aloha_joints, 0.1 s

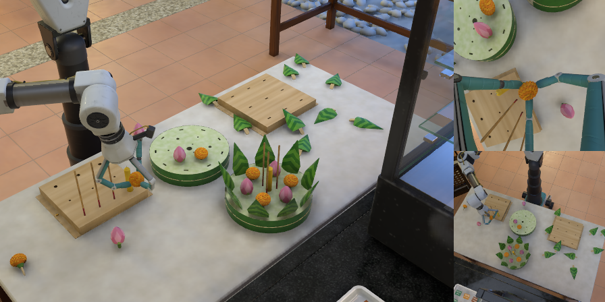R joints 59 44 -68 100 78 -82 105, 576 -156 92, -2 27 -96, 58 -78 -23, 29, tips 0 -21 167, 19 10 167, -19 11 167. Torso joints 456. Base. Camera 1524 -712 1056, -58 52 -62, 67 74 -1
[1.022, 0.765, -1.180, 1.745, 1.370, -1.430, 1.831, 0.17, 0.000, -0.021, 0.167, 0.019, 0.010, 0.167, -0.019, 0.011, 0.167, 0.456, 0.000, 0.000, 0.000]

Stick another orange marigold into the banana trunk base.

[1.057, 0.694, -1.285, 1.878, 1.203, -1.480, 1.778, 0.08, 0.000, -0.018, 0.166, 0.014, 0.009, 0.165, -0.013, 0.008, 0.164, 0.455, 0.000, 0.000, 0.000]
